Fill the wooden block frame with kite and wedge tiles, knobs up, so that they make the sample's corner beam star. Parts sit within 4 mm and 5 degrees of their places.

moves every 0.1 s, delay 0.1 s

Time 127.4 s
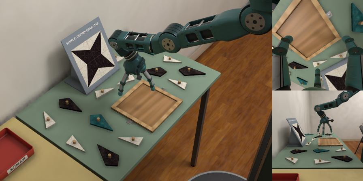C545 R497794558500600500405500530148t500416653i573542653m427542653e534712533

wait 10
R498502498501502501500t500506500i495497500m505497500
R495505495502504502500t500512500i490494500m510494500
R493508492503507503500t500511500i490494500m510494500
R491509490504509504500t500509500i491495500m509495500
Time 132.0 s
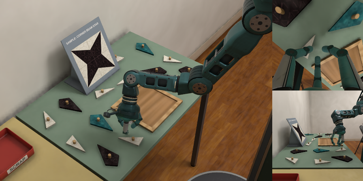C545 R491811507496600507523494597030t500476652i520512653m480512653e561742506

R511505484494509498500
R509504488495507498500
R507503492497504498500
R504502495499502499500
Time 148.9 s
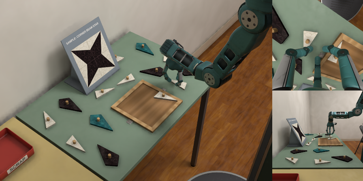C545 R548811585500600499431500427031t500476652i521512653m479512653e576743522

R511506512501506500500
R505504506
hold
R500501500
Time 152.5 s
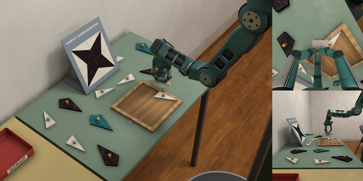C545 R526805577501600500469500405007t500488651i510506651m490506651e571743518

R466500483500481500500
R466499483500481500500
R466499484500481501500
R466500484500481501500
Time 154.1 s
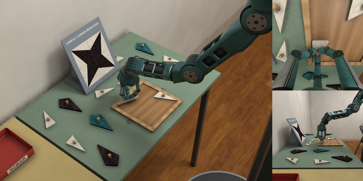C545 R490814560500600500538500407007t500488651i510506651m490506651e554736517

hold
hold
R500502500
R499504501
R499505501
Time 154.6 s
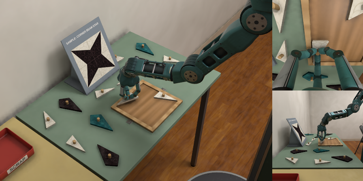C545 R490814560500600500538500407007t500488651i510506651m490506651e554736517

R500505500i484491490
R500506500
R500507500
R498505501
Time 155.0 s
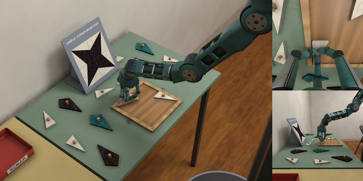C545 R490817560500600500538500407007t500488651i510506651m490506651e552735518

R497504502
hold
hold
hold
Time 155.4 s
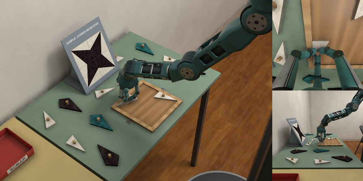C545 R489818560500600500538500407008t500488651i511506652m489506651e551734518

Rt500506497i491495496m509495495
Rt500501500i499500500m501500500
Rt500499500i501500500m499500500
Rt500498500i501501500m499501500
Rt500498499i501501499m499501499
Rt500497500i502501500m498501500
Rt500492500i508504500m492505500
Rt500492501i510506501m490506501
Rt500491501i510506501m490506501
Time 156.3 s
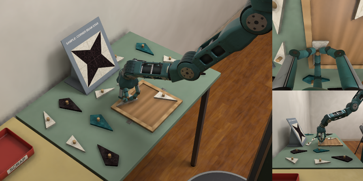C545 R489818560500600500538500407020t500481651i516509651m484509651e551734518

Rt500494502i508504502m492504502
R500495500t500498501
R500484500
R500475504500501500500t500502500i499500500m501500500
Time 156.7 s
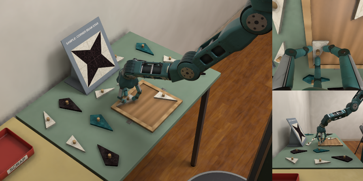C545 R489816560500600500538500407037t500475653i524514653m476514653e552735518

R500472509500502500500t500501500i497498500m503498500
R500470518500504500500m504498500
R499465527500505500500i497498500
R498461533500507500500
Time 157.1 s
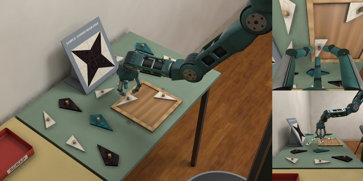C545 R489804566500600500534500406033t500476653i522513653m478513653e553735520

R499460535500507499500
R499460537500508499500
R499462537500508500500
R499463538500508500500
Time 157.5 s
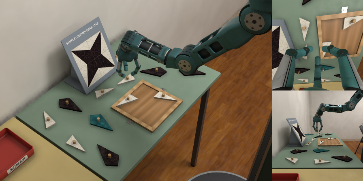C545 R489788580500600500524500403031t500476653i520512653m479512653e548728529

R499464539500508500500
R499470535500507500500
R500481527500506500500
R500491516
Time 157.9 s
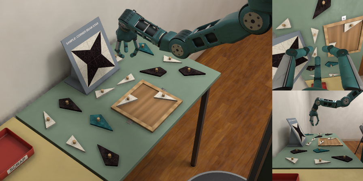C545 R488775595500600500514500401031t500476653i520512653m479512653e543718538

hold
hold
hold
R500500500
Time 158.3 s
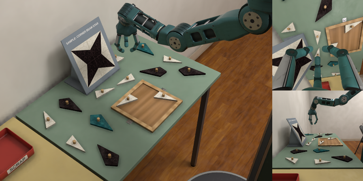C545 R488773598500600500512500401031t500476653i520512653m479512653e542717539

hold
R500503501500501500500e499502500
R500509500e499508500
R500516500e499516500
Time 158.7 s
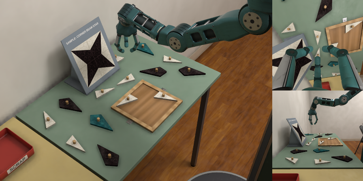C545 R488774598500600500511500401031t500476653i520512653m479512653e542717539

R500521500e500521500
R500526500e500522500
R500526500e500521500
R500524500e500521500
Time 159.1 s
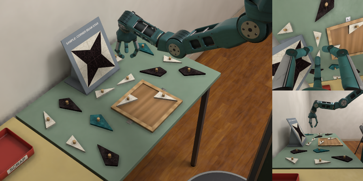C545 R488784598500600500511500401031t500476653i520512653m479512653e542724539

R500521500e499522500
R500521500e500522500
R500522500e500522500
R500522500e500522500
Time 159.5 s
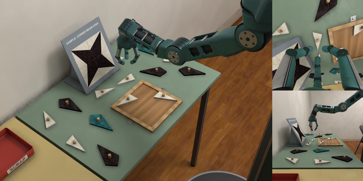C545 R488794598500600500511500401031t500476653i520512653m479512653e542735539

R500522500e500522500
R500520500e500521500
R500520500e500521500
R500520500e500521500
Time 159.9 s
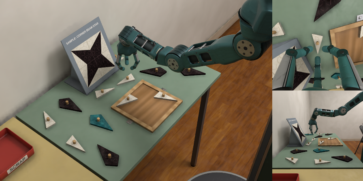C545 R488803598500600500511500401031t500476653i520512653m479512653e542744539

R500521500e500521500
R500520500e500521500
R500519500e500521500
R500514499e500521500
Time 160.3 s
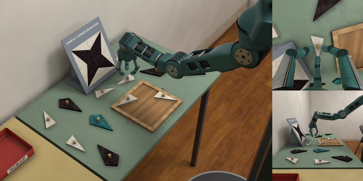C545 R488811598500600500511500401031t500476653i520512653m479512653e542753539

R500508499e500514500
hold
hold
hold
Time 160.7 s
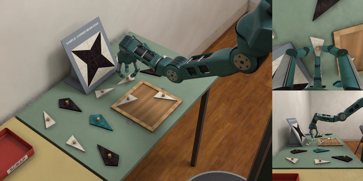C545 R488813598500600500511500401031t500476653i520512653m479512653e542757539

hold
R500509501t500504500i496498500m504498500
R499516501t500509500i492495500m509495500
R500516501t500504499i497498498m504498498
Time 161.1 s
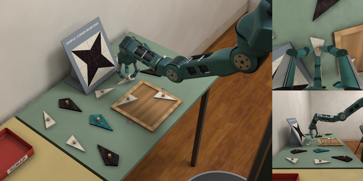C545 R488816598500600500511500401024t500480653i517510653m482510653e542756540

R500510500t500510496i487492494m513492494
R500505500t500504500i496498500m504498500
Rt500502501i499499501
Rt500502499i497498498m503498498
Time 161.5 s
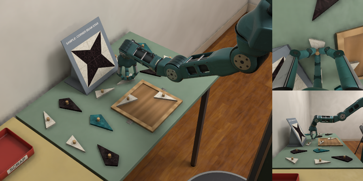C545 R488819598500600500511500401011t500486652i512507652m489507652e541756540

Rt500511493i485491489m515492489
Rt500517490i478488484m521488484
R500499500t500516490m519489486
R500492500t500517490i478487484m520488485
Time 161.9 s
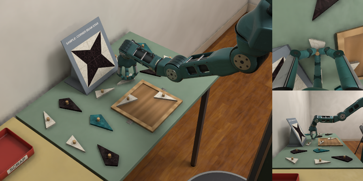C545 R488819598500600500511500401007t500487650i510506650m491505650e541756540

R500485500
R500478500i478487483
R500476500t500517489
R500483500
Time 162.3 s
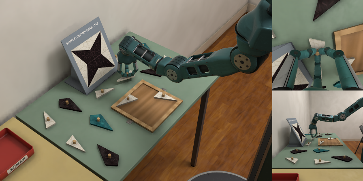C545 R488811598500600500511500401007t500487650i510506649m491505650e542756540

R500493499500500499500
hold
hold
R502497498500499500500
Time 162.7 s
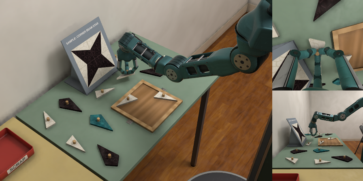C545 R488810598501600500511500401007t500487650i510506649m491505650e541756540

R504494494500498500500
R506492488500497500500
R508493482500496500500
R510494477500495500500
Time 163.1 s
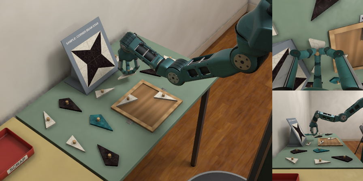C545 R490807594500600500515500401007t500487650i510506649m491505650e544761536

R511496474500495500500i477487483m519489487
R512497472500494500500
R513498470499494500500
R513499466499493500500
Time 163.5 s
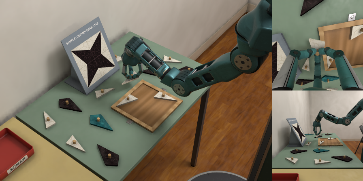C545 R495805582500600501523501403007t500487650i510506649m491505650e550770529

R514500464499492499500
R515500461500492499500
R516500459500492500500
R518501457499491500500
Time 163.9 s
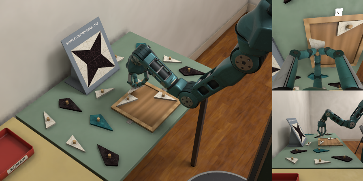C545 R500805569500600501532501405007t500487650i510506649m491505650e556776522

R520501455499490499500
R523500456499490499500
R526501456499490500500
R530504457499490500500t500518489i477486482m518489488
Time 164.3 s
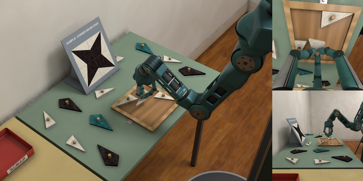C545 R511805548500600501547501412007t500487650i510506649m491505650e569784509

R532507460499490499500
R528510470500492499500
R520513481500495500500
R510516491499498500500
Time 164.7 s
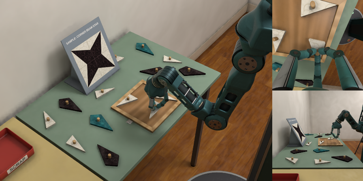C545 R522809535500600501556501417007t500488650i510506649m490505650e584788502

R503516497
R500512500
R500507500
R500503500
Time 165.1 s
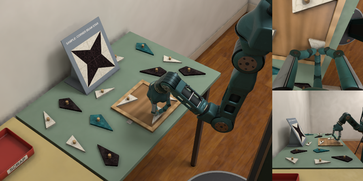C545 R523814534500600500557500418007t500488650i510506649m490505650e587789501

hold
hold
R499502500
R498504500i476486481m518490489
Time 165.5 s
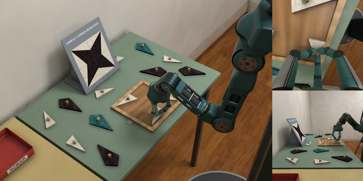C545 R523814534500600500557500418007t500488650i510506649m490505650e587789500

R499505500
R500505500
R500506500
R500507500
